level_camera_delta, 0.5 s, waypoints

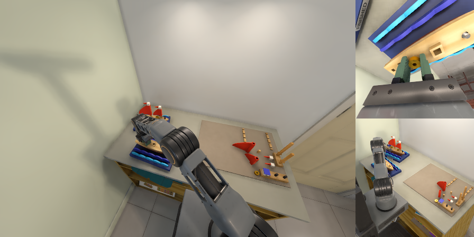R -201 651 432, 0 100 0, 74 0 -68, 25. Base. Camera 1555, 0 71 70, 100 0 0

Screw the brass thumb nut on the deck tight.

R501500500500501500511 B500500500
